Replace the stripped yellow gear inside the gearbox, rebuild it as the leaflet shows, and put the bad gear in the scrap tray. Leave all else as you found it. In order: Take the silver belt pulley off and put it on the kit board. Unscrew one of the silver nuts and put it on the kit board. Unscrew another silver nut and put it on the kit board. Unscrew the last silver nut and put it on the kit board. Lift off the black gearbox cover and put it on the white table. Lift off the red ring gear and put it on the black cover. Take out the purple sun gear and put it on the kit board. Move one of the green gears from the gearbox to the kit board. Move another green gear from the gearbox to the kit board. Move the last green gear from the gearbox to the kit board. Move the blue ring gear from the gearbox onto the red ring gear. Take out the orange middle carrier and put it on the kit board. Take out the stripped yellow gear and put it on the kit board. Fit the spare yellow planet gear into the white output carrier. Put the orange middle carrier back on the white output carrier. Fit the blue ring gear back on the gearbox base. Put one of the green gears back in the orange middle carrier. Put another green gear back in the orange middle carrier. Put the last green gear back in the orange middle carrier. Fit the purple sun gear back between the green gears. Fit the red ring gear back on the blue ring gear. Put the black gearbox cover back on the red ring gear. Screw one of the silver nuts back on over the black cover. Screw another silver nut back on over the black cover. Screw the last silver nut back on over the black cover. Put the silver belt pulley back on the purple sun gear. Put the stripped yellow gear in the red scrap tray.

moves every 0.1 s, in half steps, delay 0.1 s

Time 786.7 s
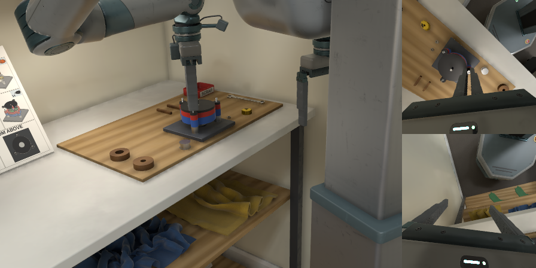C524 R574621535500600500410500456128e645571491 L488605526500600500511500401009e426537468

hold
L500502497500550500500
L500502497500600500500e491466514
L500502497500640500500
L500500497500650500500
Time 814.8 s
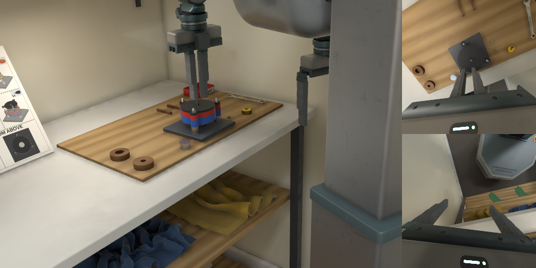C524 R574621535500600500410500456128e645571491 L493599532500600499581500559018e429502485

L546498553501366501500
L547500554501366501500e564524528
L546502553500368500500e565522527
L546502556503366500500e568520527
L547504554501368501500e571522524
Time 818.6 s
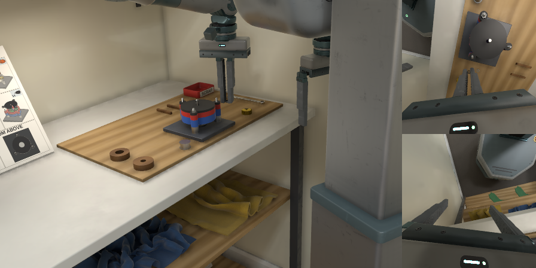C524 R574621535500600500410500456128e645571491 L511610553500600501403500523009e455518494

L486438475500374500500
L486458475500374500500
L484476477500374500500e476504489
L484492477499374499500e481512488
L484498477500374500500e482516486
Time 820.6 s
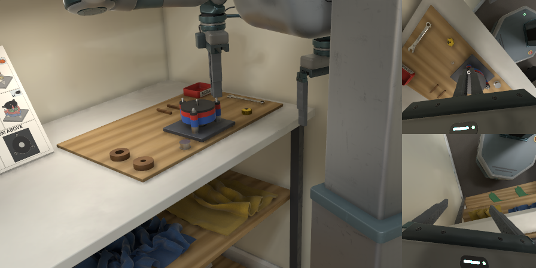C524 R574621535500600500410500456128e645571491 L504603543499600500519500402009e442523486

L499502496500518500500
L499504496500516500500
L500506497
L500508497
L500510497
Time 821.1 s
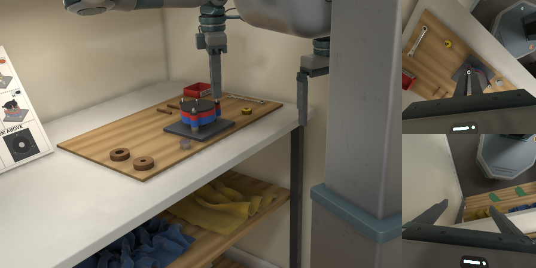C524 R574621535500600500410500456128e645571491 L504604543499600499511499401009e442523486

L500510497
L500510497
hold
hold
L500498497
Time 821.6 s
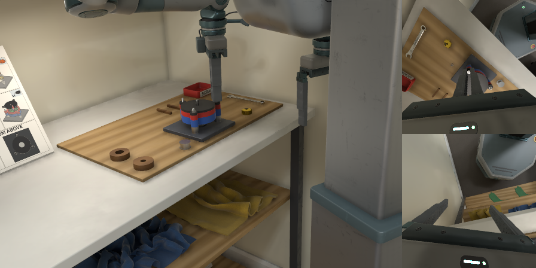C524 R574621535500600500410500456128e645571491 L504606543499600500510500401009e443524486

hold
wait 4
L499498496500548500500
L499498496500596500500
L499498496500634500500e498472510
L500498497500644500500
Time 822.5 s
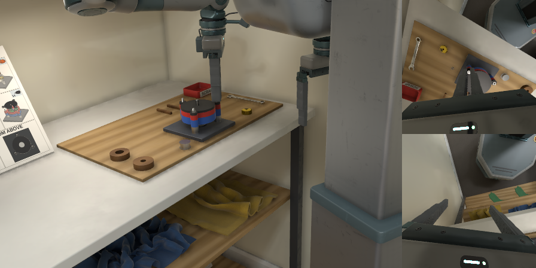C524 R574621535500600500410500456128e645571491 L504606543499600500479500402009e443523486

L500498497500646500500
L500498497500646500500e501474510
L500498497500646500500
L500498497500646500500
L500496497500646500500e502478509
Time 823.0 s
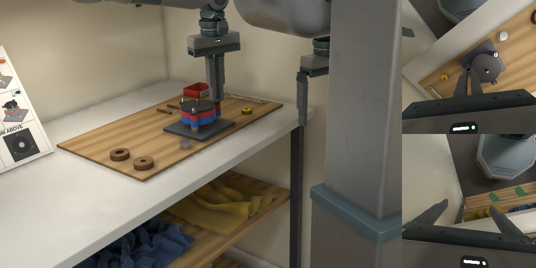C524 R574621535500600500410500456128e645571491 L504606543500600501404500471009e442517488

L500496497500646500500
L502496496500646500500e504474510
L502496496500646500500
L502496496500646500500
L502496496500648500500e507484507
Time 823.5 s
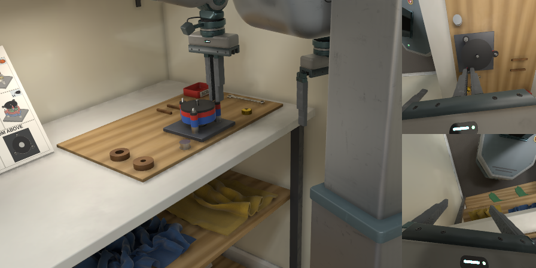C524 R574621535500600500410500456128e645571491 L504606543500600500428500569009e442512490

L502496496500648500500
L502496496500648500500e507482507
L502496496500646500500
L502496496500646500500
L502496496499646499500e504484504
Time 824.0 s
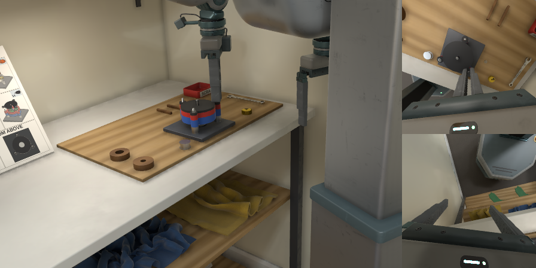C524 R574621535500600500410500456128e645571491 L504606543500600500527500596009e443509491

L502496496499646499500
L502496496499646499500
L502496496501646499500e503490503
L500496494501646499500
L500496494499648499500
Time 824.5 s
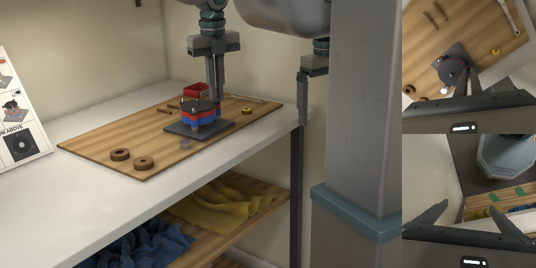C524 R574621535500600500410500456128e645571491 L504606543500600499597500523009e444506492

L500496494499642499500e507492505
L500496494499570499500
L502496496500478500514
L502496496500398500508
L500496497500364500500e501514499
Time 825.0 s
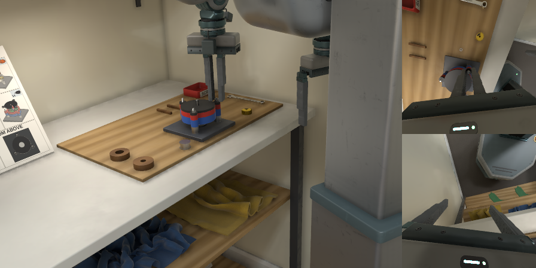C524 R574621535500600500410500456128e645571491 L504606543500600499596500471024e444504493

L497498497500354500500
L499498499500354500500e499508499
L499498499500354500500
L500498497500354500500e495538488
L499498499500352500500
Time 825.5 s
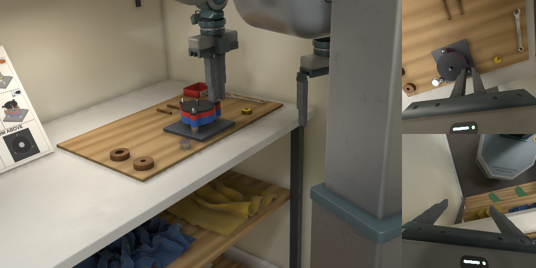C524 R574621535500600500410500456128e645571491 L504606543501600500572500569017e443507492

L499500496500352500500
L496498498501352501500
L499498499500354500500
L500498497500354500500e502520496
L500500497500354500500
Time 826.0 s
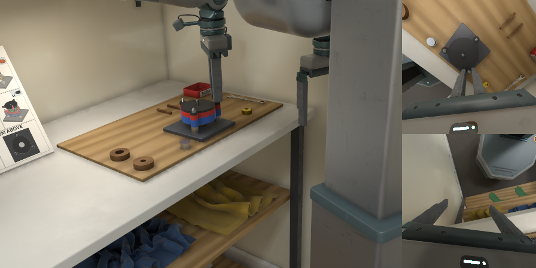C524 R574621535500600500410500456128e645571491 L504606543501600500474500597017e442514489

L499498499500354500500
L499498499500354500500
L497498497500354500500e505526493
L499498496500354500500
L499498496500354500500
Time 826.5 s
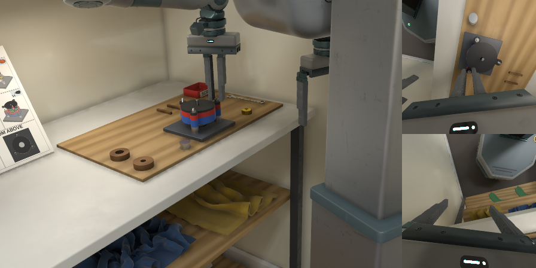C524 R574621535500600500410500456128e645571491 L504606543500600501403500524017e442519488

L500498497500354500500e509530492
L499498499500352500500
L499498499500350500500e509530492
L500498497500348500500
L499498496500348500500
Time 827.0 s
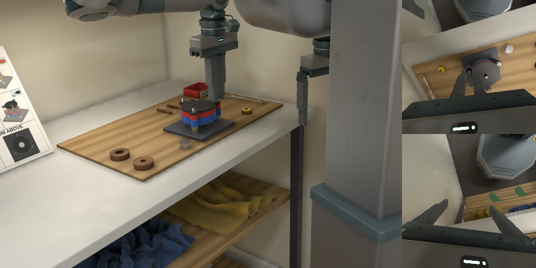C524 R574621535500600500410500456128e645571491 L504606543499600500433500426017e443525485

L500498497500350500500e510534488
L499500496500388500500
L499498499501436501500
hold
hold
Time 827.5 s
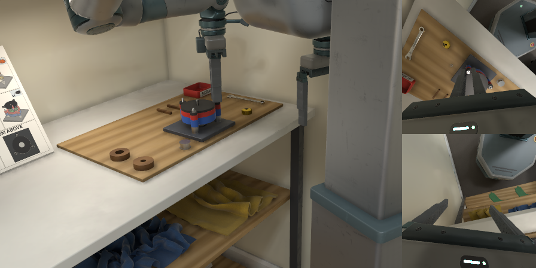C524 R574621535500600500410500456128e645571491 L504606543499600499509499400017e444532483

hold
L500498497500550500489
L500498497500600500500
L500498497500640500500e492464512
L500498497500650500500
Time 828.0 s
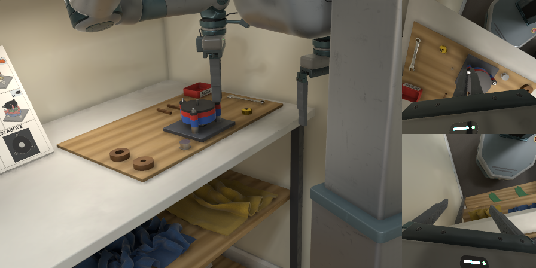C524 R574621535500600500410500456128e645571491 L504606543499600500477500403009e444530484

L500498497500650500500
L499498499500648500500e495466513
L499498499500648500500
L499498499500646500500
L500498497500646500500
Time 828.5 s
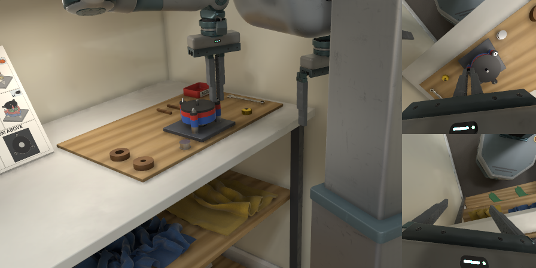C524 R574621535500600500410500456128e645571491 L504606543499600501403500475009e442523486

L500498497500646500500e501470513
L500498497500648500500
L501498499500648500500
L501498499500646500500
L501498499500646500500e502474509
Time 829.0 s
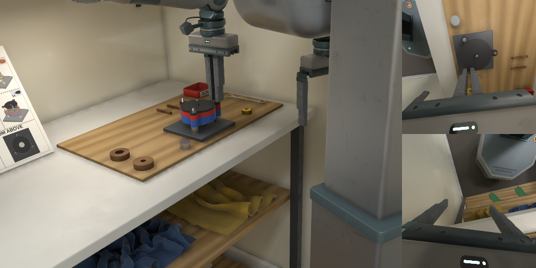C524 R574621535500600500410500456128e645571491 L504606543500600500432500573009e442517488

L501498499500646500500
L503498497500646500500
L502498496501646499500
L502498496501646499500e504482507
L502498496501648499500
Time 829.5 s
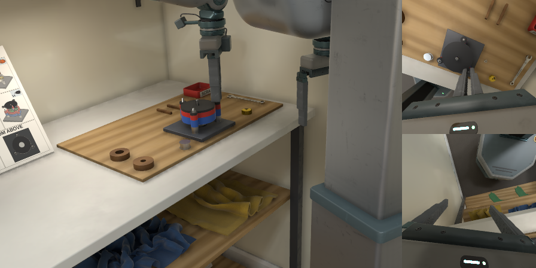C524 R574621535500600500410500456128e645571491 L504606543500600500530500595009e442512490

L502498496500648500500
L502498496500648500500
L502498496500646500500e510488507
L502498496500646500500
L502498496499646499500
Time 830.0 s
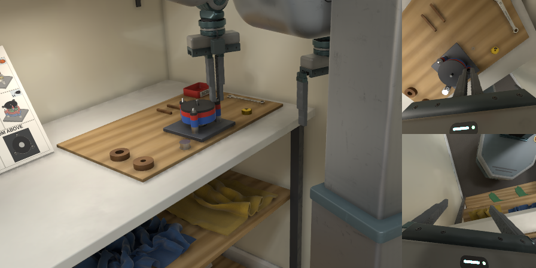C524 R574621535500600500410500456128e645571491 L504606543500600500598500519009e443509491

L500498494499632499500e504488504
L500498494499552499500
L500498494500460500508
L500498494500388500500
L499498499500360500500e497516494
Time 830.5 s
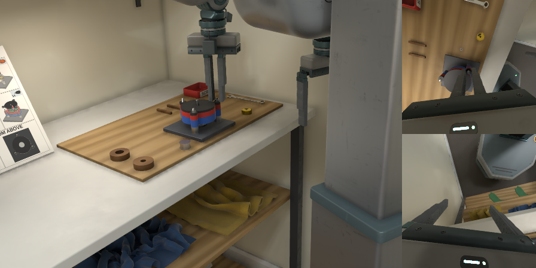C524 R574621535500600500410500456128e645571491 L504606543500600499597500475017e444507492

L499498499500354500500
L499498499500354500500
L499498499500354500500e499516496
L499498499500354500500
L499498499501354501500
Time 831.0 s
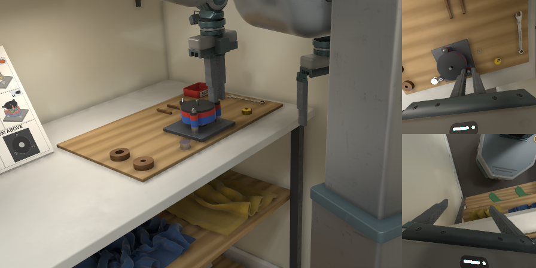C524 R574621535500600500410500456128e645571491 L504606543501600499569500572017e443510491

L500498497501352501500e502520496
L500498497500352500500
L499498499500354500500e500518494
L500498497500354500500
L497498497500354500500
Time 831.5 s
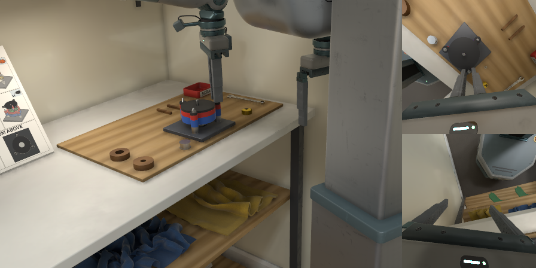C524 R574621535500600500410500456128e645571491 L504606543501600500470500595017e442514489

L499498499500354500500e503524494
L497500497500354500500
L499498499500354500500
L500498497500352500500e503524492
L500498497500352500500
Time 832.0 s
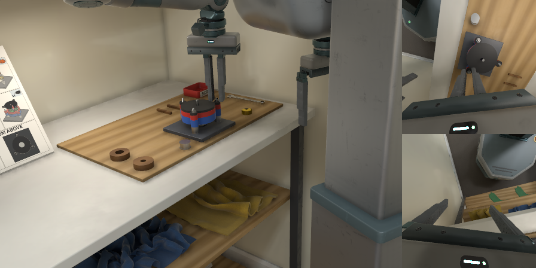C524 R574621535500600500410500456128e645571491 L504606543500600501402500520017e442519488

L499500496500354500500
L499498496500354500500
L499500496500354500500e507532490
L499498499500354500500
L499498499500352500500
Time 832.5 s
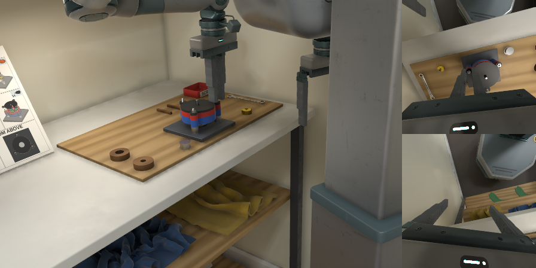C524 R574621535500600500410500456128e645571491 L504606543499600500435500424017e443526485

L500498497501354501500e512534489
L499498496501392501500
L500498497501440501500
hold
hold
